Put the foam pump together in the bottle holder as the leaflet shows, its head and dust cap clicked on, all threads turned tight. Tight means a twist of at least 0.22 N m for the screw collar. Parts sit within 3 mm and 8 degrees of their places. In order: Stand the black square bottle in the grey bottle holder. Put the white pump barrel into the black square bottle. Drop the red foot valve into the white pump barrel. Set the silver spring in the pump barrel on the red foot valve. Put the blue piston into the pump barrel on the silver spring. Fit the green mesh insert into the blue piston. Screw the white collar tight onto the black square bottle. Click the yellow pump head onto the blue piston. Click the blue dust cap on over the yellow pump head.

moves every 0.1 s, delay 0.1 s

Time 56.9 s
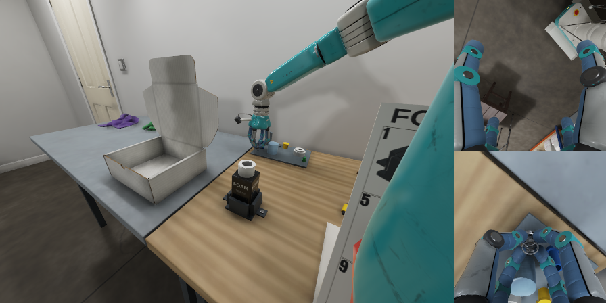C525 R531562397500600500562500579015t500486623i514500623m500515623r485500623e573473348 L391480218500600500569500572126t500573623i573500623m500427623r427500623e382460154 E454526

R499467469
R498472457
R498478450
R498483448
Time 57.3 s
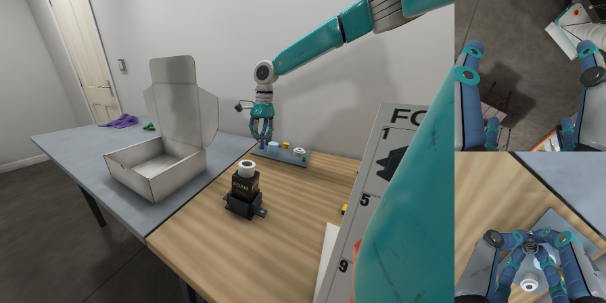C525 R530551385500600500562500579015t500486623i514500623m500515623r485500623e581465344 L391480218500600500569500572126t500573623i573500623m500427623r427500623e381460154 E454526

R497485447
R497485447
R495485447
R492485447500500501500
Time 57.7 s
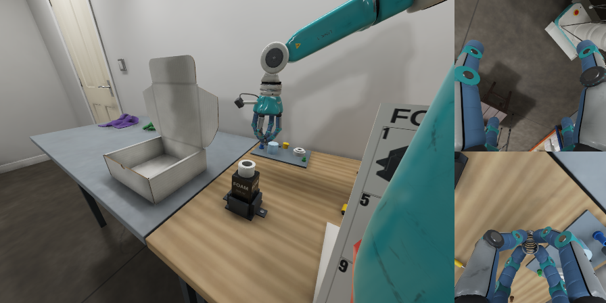C525 R529543360500600500562500578015t500486623i514500623m500515623r485500623e592458338 L391480218500600500569500572126t500573623i573500623m500427623r427500623e381460154 E454526

R487485449
R483485450e492494503
R477486455
R472487459
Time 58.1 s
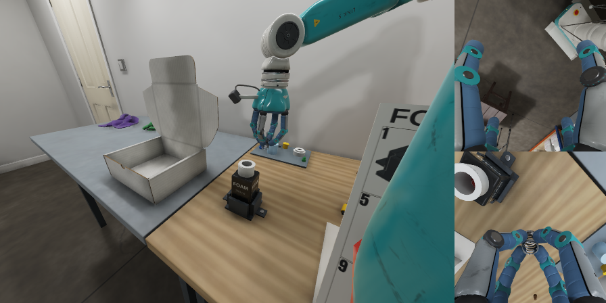C525 R523538341498600501562500578015t500486623i514500623m500515623r485500623e591456338 L391480218500600500569500572126t500573623i573500623m500427623r427500623e381460154 E454526

R472491466
R475497473
R484505483
R493511492i490499495m500490496r509499496
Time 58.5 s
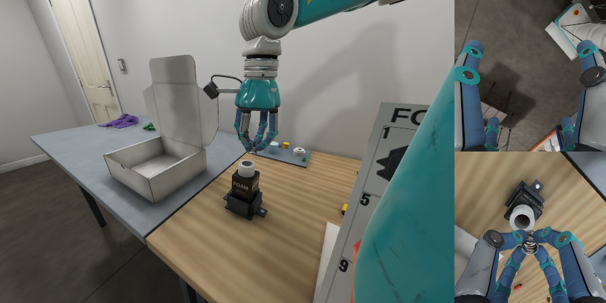C525 R511535325499600501562500578015t500486623i514500623m500515623r485500623e576458345 L391480218500600500569500572126t500573623i573500623m500427623r427500623e382460154 E454526

R499509497500500501500
hold
hold
hold
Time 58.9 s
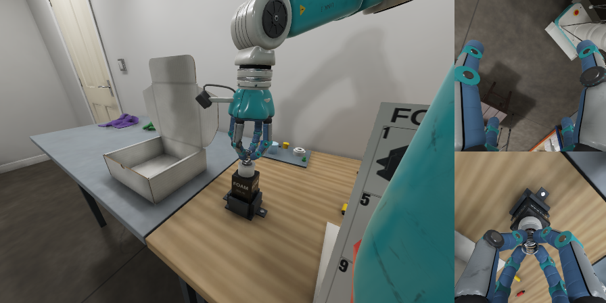C525 R510538324498600501562500578015t500486623i514500623m500515624r485500623e575459345 L391480218500600500569500572126t500573623i573500623m500427623r427500623e381460154 E454526

R502499501
R503500501i490499494r509499496
hold
hold
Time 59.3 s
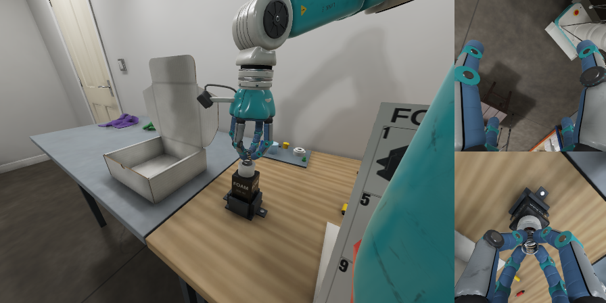C525 R511538324498600501562500578015t500486623i514500623m500515624r485500623e576459345 L391480218500600500569500572126t500573623i573500623m500427623r427500623e381460154 E454526

Ri490499495r509499496
hold
hold
R500499499500500499500i490499495r509499496
R500500499i490499495r509499496
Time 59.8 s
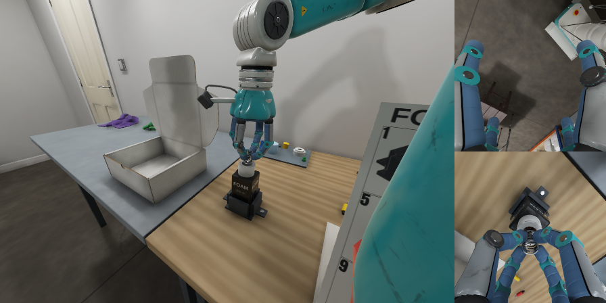C525 R511538324498600501562500578015t500486623i514500623m500515624r485500623e575459345 L391480218500600500569500572126t500573623i573500623m500427623r427500623e381460154 E454526

R500502500i490499495r509499496
R500503500i491499495m499489495r509499496
R500504499i491499495m499489495r509499496
R500505499i491499495m499489495r509499496
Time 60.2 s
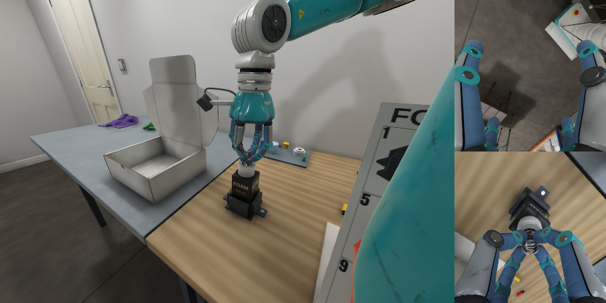C525 R510540324499600501562500579015t500486623i514500623m500515624r485500623e575460346 L391480218500600500569500572126t500573623i573500623m500427623r427500623e381460154 E454526

R501505500i491499496m499489495r509499496
R501505500i491499496m499489495r509499496
R500503500i491499496m499489495r509499496
R500501499i490499495m499490495r509499496
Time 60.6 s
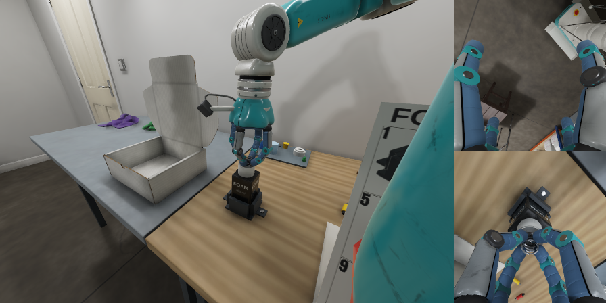C525 R510542324499600501562500578015t500486623i514500623m500514623r485500623e574461346 L391480218500600500569500572126t500573623i573500623m500427623r427500623e381460154 E454526

Ri490499495r509499496
Ri490499496m499490496r509499496
Ri490499496m499490496r509499496
R501496499i490499496m499490496r509499496
